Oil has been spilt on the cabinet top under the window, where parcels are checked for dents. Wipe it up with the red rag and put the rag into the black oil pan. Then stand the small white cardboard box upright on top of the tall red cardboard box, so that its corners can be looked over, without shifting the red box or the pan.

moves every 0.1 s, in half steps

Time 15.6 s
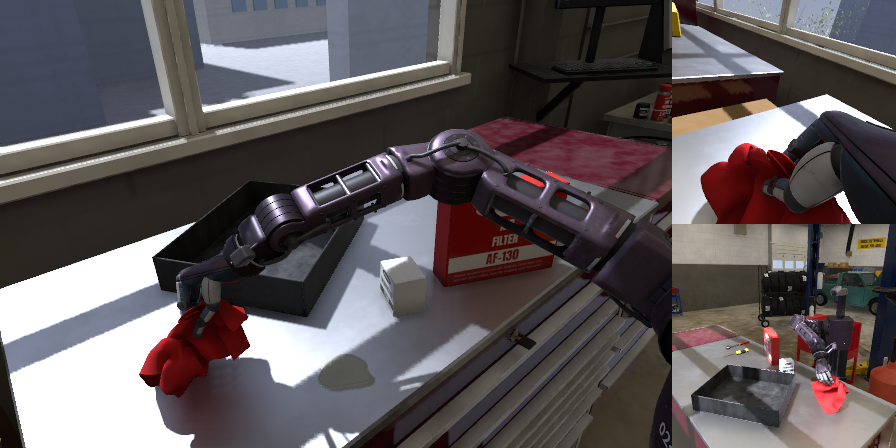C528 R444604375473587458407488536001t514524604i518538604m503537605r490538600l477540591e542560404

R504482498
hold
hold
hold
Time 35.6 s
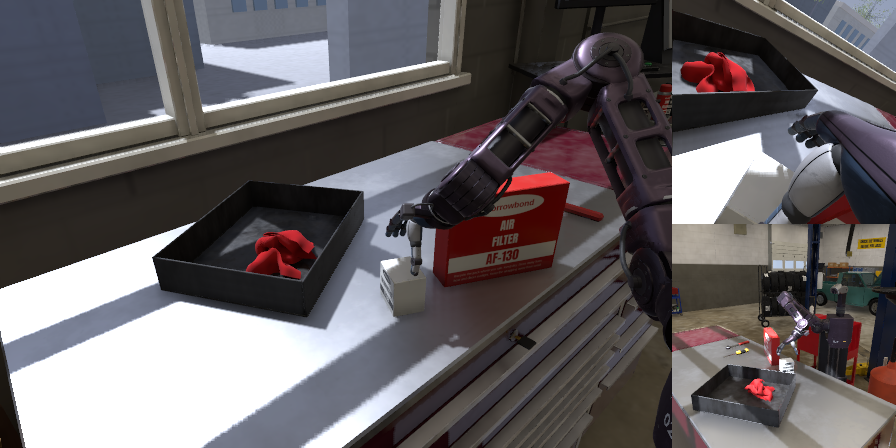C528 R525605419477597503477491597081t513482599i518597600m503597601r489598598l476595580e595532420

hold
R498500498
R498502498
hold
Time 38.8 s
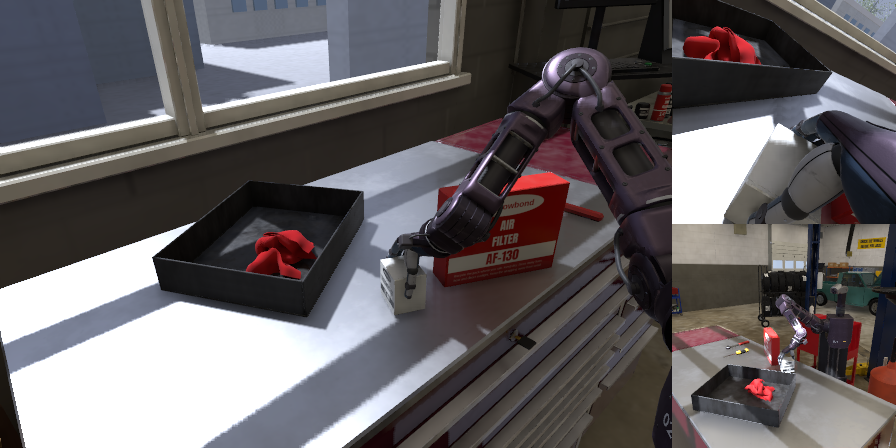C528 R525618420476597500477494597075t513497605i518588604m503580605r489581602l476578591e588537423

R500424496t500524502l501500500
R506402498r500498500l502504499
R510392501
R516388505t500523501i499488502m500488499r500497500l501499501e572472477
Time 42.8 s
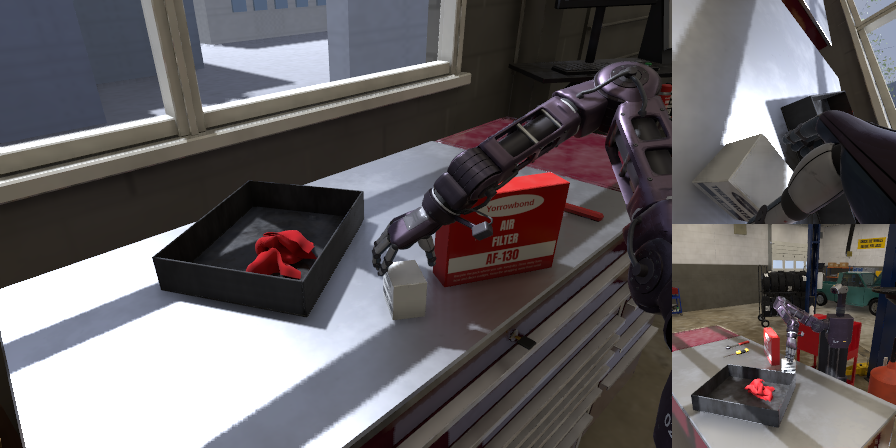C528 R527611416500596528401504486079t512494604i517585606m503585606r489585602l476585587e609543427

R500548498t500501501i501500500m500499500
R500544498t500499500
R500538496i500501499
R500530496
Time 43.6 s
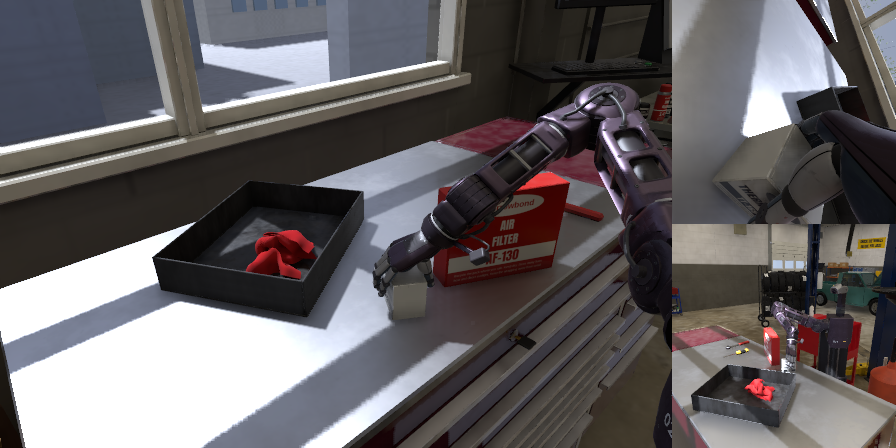C528 R527621416500596527401504486079t512493604i517585605m503584606r489585602l476585587e607552432

Rt501512500i500487500m500489500r500489500l500490504
hold
Ri500488500m500489500r500489500l500491503
Rt500505500i500499500m500489500r500489500l500491501
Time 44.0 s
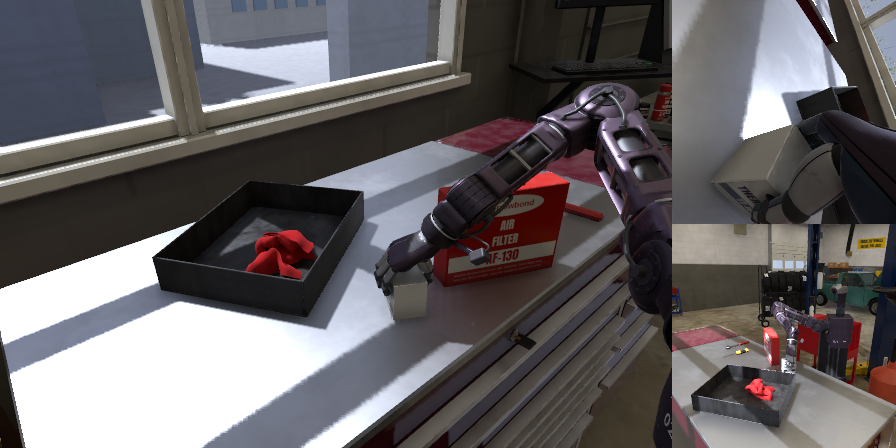C528 R527621416500596527401504486058t513503604i518574605m503574606r489573602l476575591e607552432

Rt500505501i500496501m500499500r500495500l500496501
Rt500516500i500491500m500499499r500499500
Rt500525498i500487499m500498499r500498499
Ri500488499m500496499r501498499
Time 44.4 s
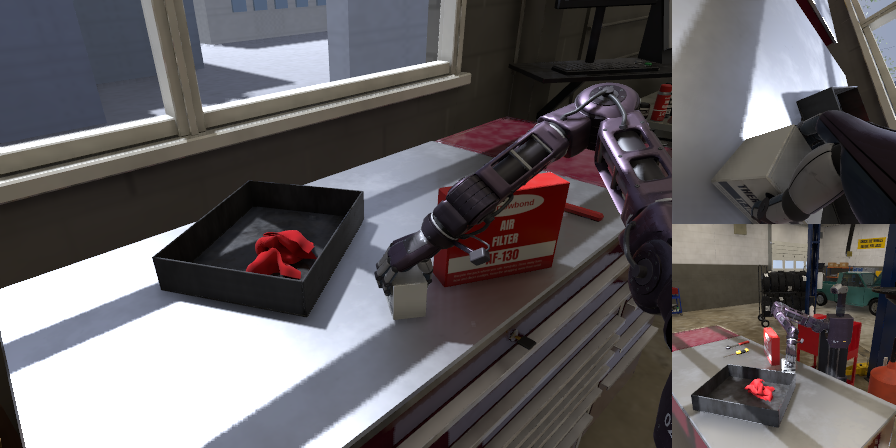C528 R527621416500596527401504486055t514506605i518573605m503573605r489572602l476572592e607552432

Rt500524497i500485499m500493499l501499500
Rt499523497r501497500
R500490498r500496500
R500472498l500498500
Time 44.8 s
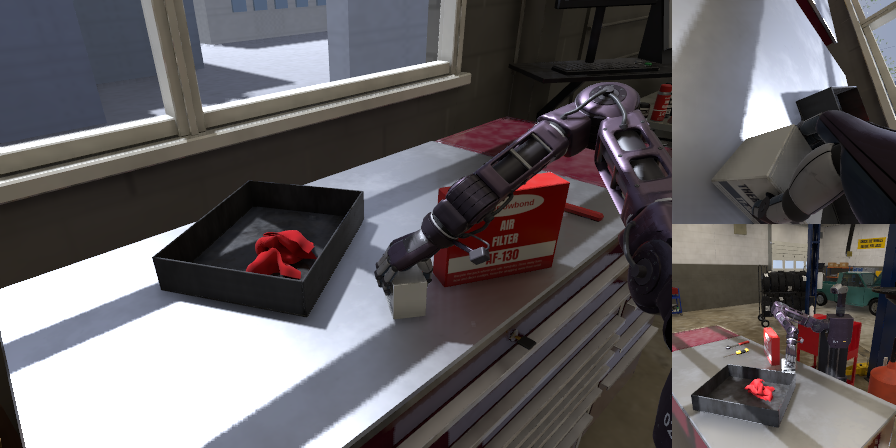C528 R527620417500596527401504486054t513506605i518572605m503573605r489572602l477572592e607551432

R500442498
R500414496
R500394496500504500500
R504382498500512500500
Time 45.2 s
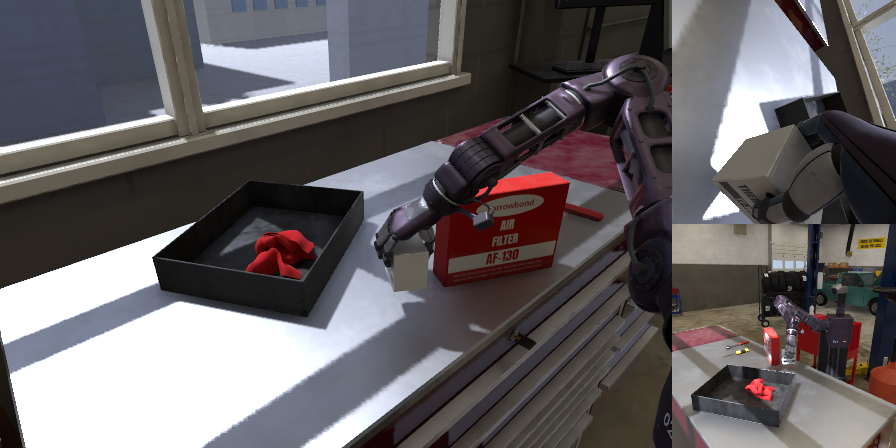C528 R527603417500596527401504488054t513506605i518572605m503573605r489572602l477572592e611541426

R506378502500522500500
R508376505500528500500
R512378505500534500500e518468469
R517380509500536500500e513484483
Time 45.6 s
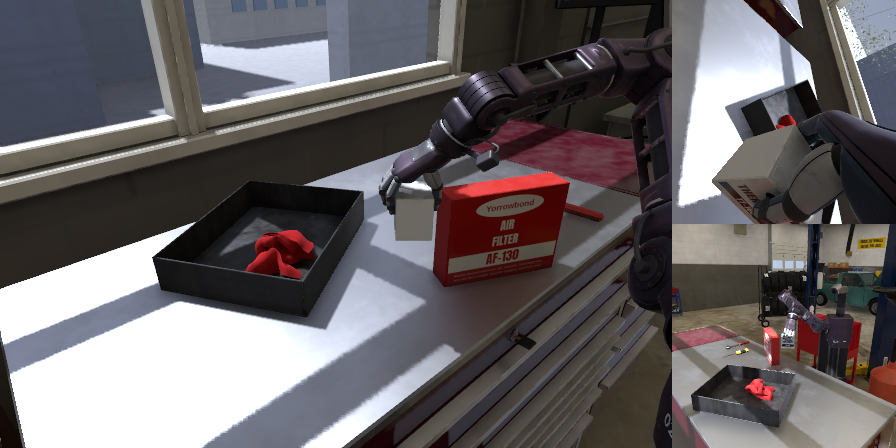C528 R529578418505596526400503508054t513506605i518572605m503573605r489572602l477572592e615531418

R529396518500538500500e519486483
R549420532500540500500e532486478
R572448545502542500500
R590474553502542500500
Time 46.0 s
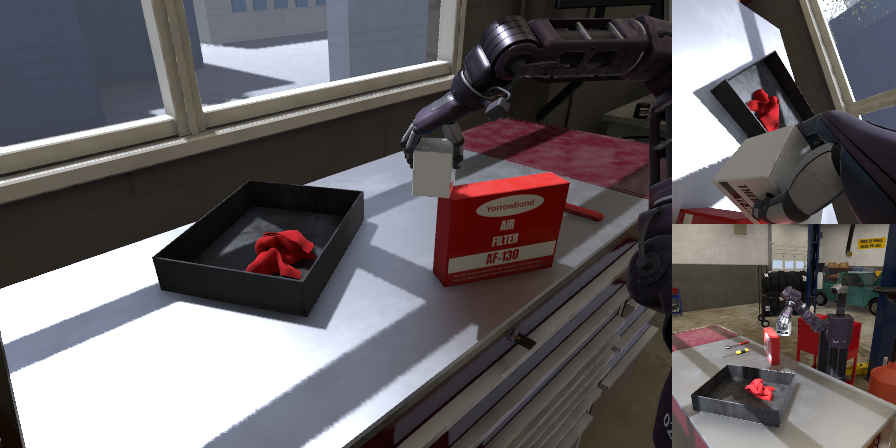C528 R540564425512596524406503535054t513506605i518572605m503573605r489572602l477572592e622529414

R603494561502540498500e575516478
R605502564500538498500e574514470
R599506563502538498500e568514469
R586512554502534498500e556516476
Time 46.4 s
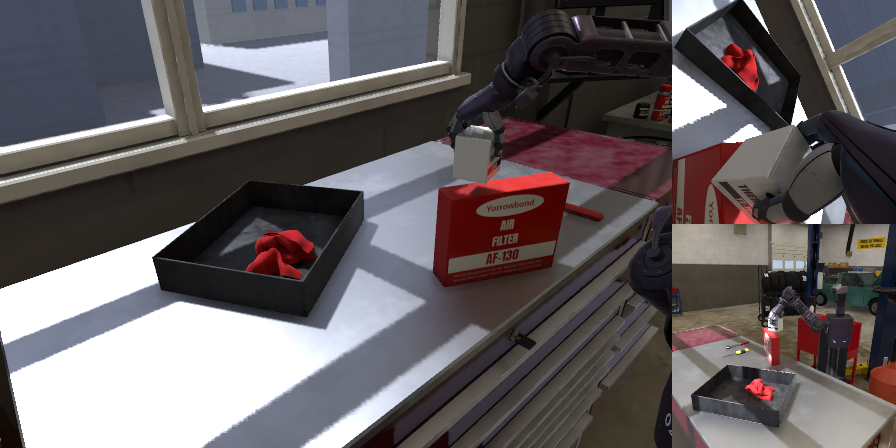C528 R561564438518596520418503558054t513506605i518572605m503573605r489572602l477572592e637532409

R563522539502524498500
R530530520502512498500
R506528506
R496516498t498524497m501494499l500498500
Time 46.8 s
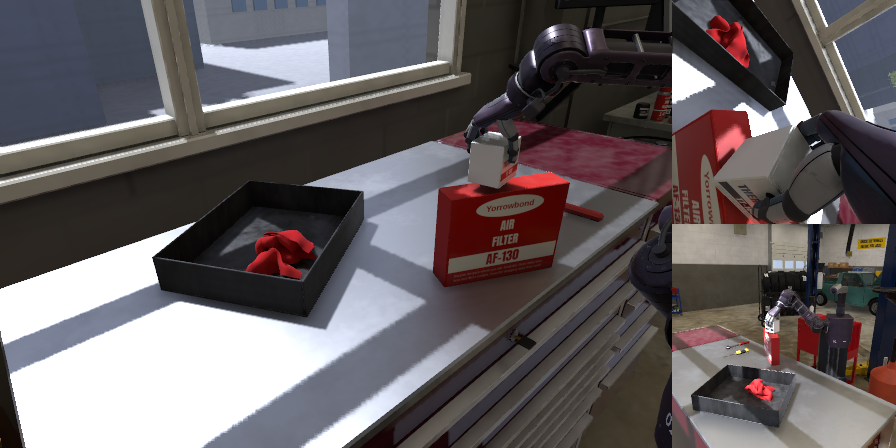C528 R567570442520596519423503564054t513506605i518572605m503573605r489572602l477572592e642535407

hold
hold
Rl500497501
R500500498
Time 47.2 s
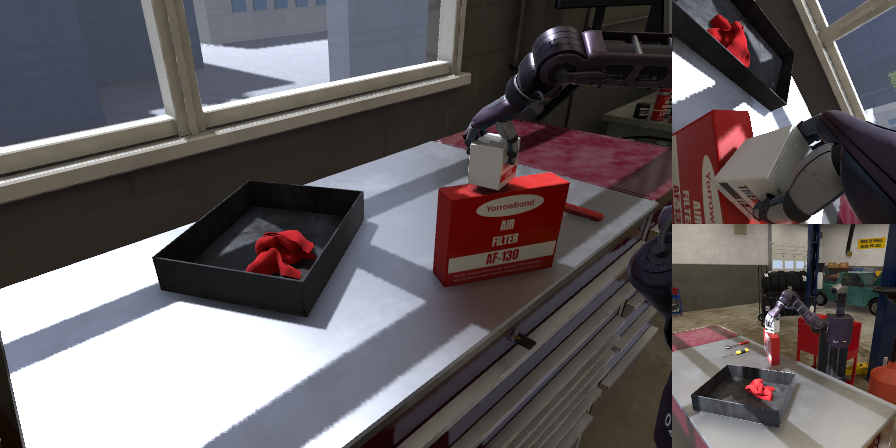C528 R567570442520596519423503564054t513506605i518572605m504573605r489572602l476572592e642535407

R498506498
R498514498
R496516496
R498516496l500498500
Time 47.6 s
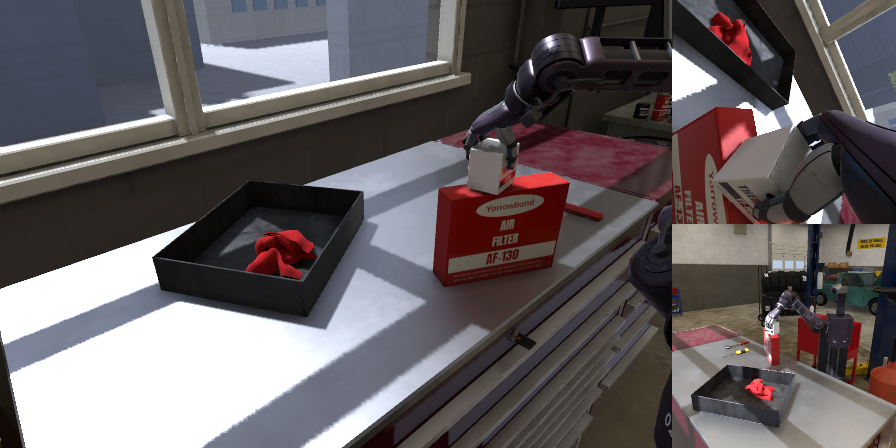C528 R567573442520596519423503564054t513506605i518572605m504573605r489572602l476571592e643536408

R498510496
hold
hold
hold
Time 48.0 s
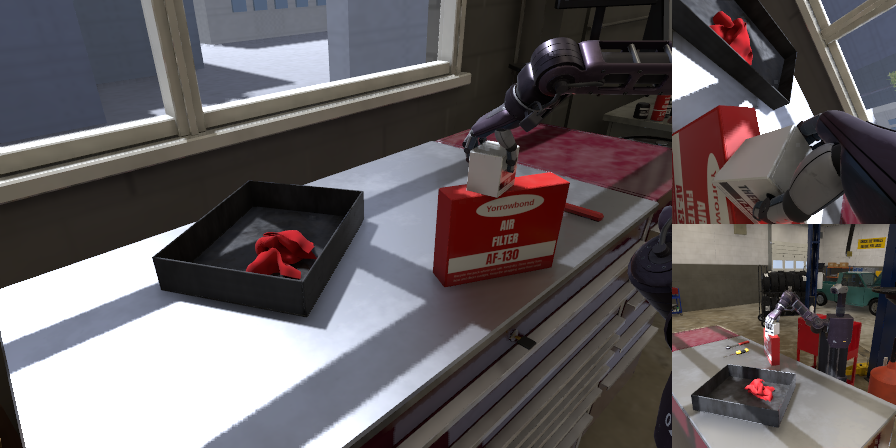C528 R567574442520596519423503564054t513506605i518572605m504572605r489572602l476572592e643536408

hold
hold
R496500498
hold
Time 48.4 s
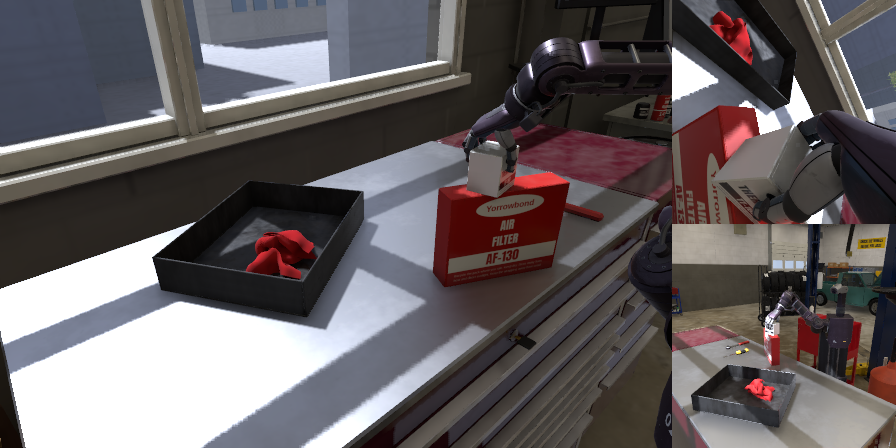C528 R567574442520596519423503564054t513506605i518572605m504572605r489572602l476572592e643536408

hold
hold
R496502498t500512500i499493500m500497500r501498500
Rt500501500i500500501m500499500r500500501l501500500
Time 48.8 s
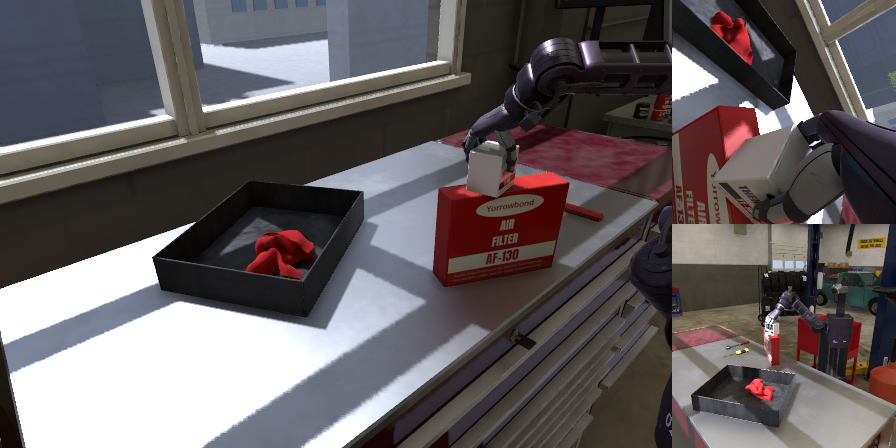C528 R567574442520596519423503564055t513505605i517572606m504573605r490572602l476571592e643536408

Rt500498500i500502500m500502500r500502500l500501500
R496500496t500496500i500504500m500504500r500504500l500504500
R496498498t500491500i500511499m500512500r500512499l499512497
R496494498t500480495i500522494m500522496r500523496l500517492
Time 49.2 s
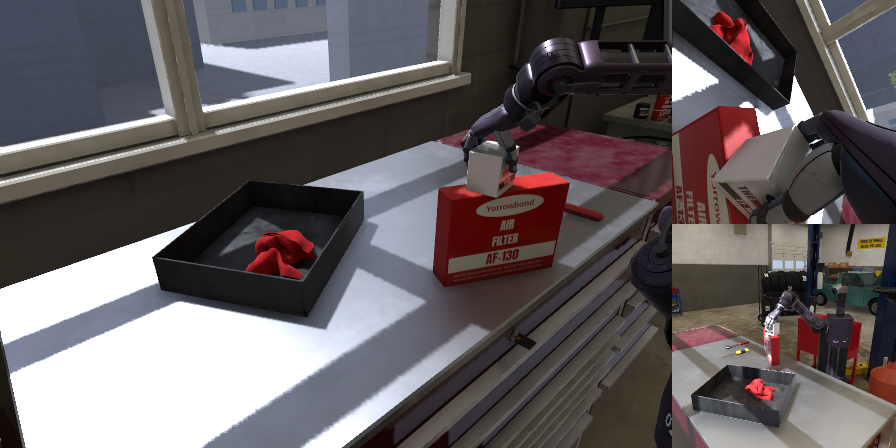C528 R567573442520596519423503564071t513497605i517581606m504581605r489580602l476579590e642536408

R498482498t500470486i500527489m500528490r500528490l498527481
R498468496t498470479i500523487m500525487r500526487
R498452496t498484488i500516489
R498444496t500494494m500508493r500508493l500505494
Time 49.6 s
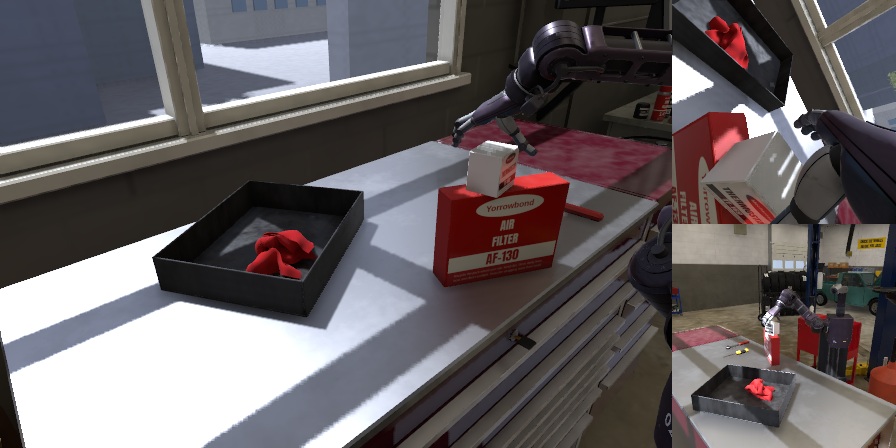C528 R567567442520596519423503564081t511469590i518608592m504608593r489609590l474603573e642535407

R494436500500502502500m500503497l500503496
R489430509502502504500
R477426520507500508500e476476496
R470424528511500511500
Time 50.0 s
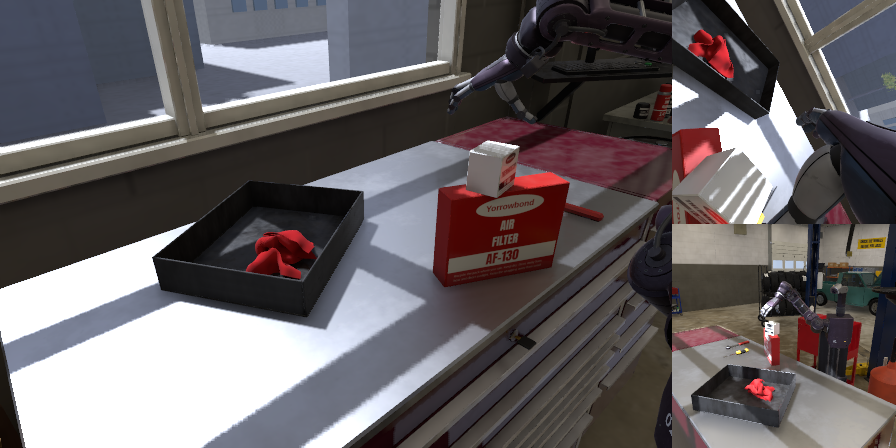C528 R564553445517596521423499564081t513469589i518610590m503610591r489611587l474605570e638531406

R466426531513500513500
R468430530511500513500
R474446524509500509500
R481464515506500506500
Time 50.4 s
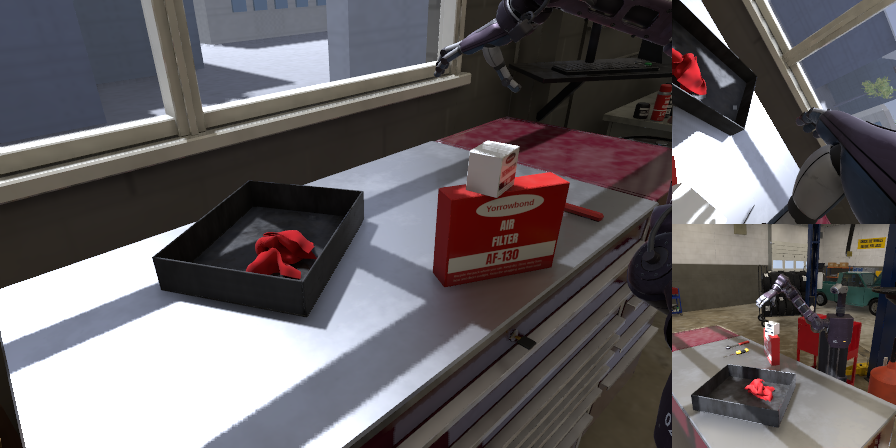C528 R558540451509596527424489564081t513469589i518610590m503610591r489611587l474605570e632527406

R488482507504500504500
R496492500
hold
hold
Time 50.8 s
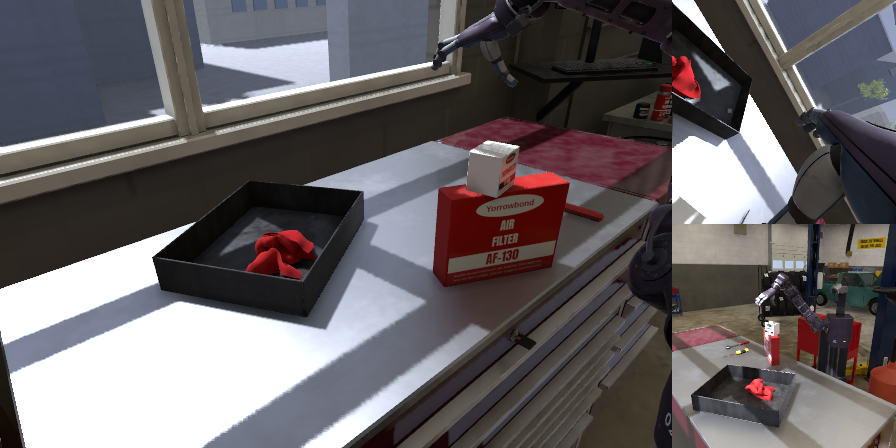C528 R558539452508596528424488564081t513469589i518610590m503610591r489611587l474605570e631526406

hold
hold
hold
hold
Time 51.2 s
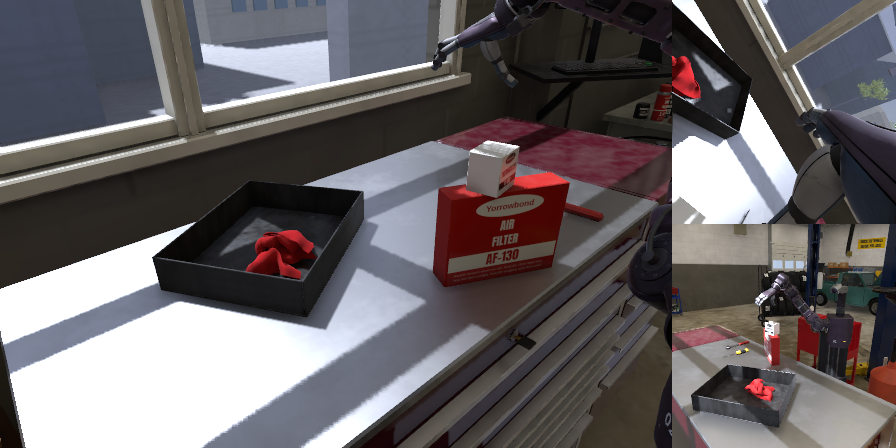C528 R558539452508596528424487564081t513469589i518610590m503610591r489611587l474605570e631526406

hold
hold
hold
hold
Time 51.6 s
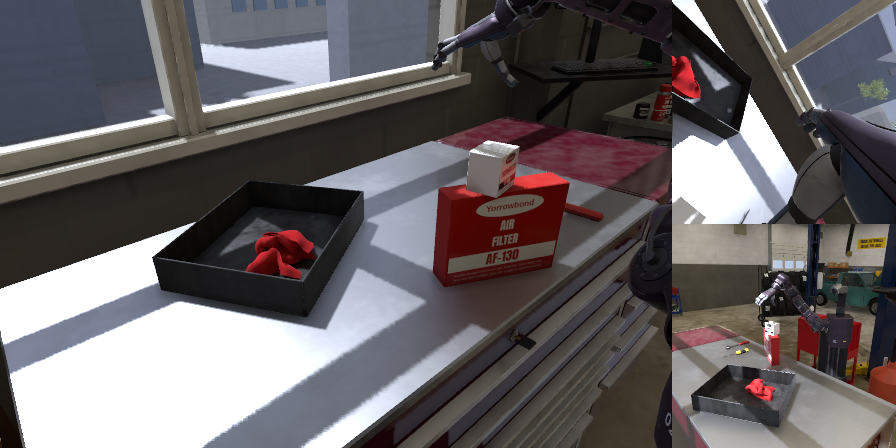C528 R558539452508596528424487564081t513469589i518610590m503610591r489611587l474605570e631526406

hold
hold
hold
hold
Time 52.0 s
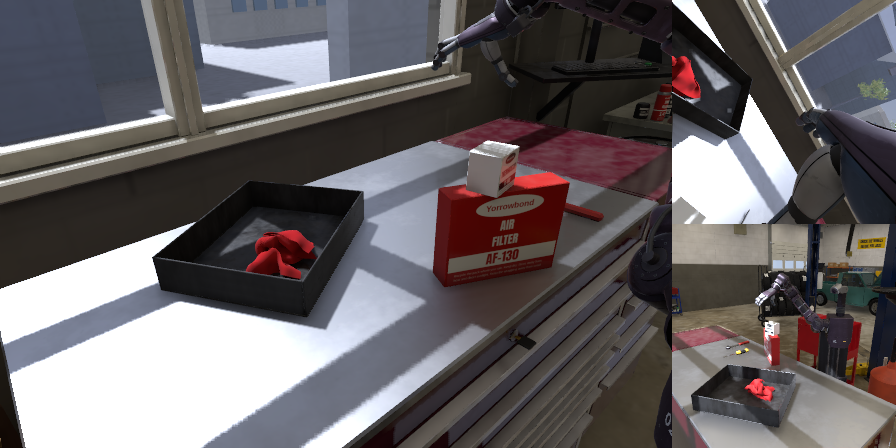C528 R558539452508596528424487564081t513469589i518610590m503610591r489611587l474605570e631526406

done
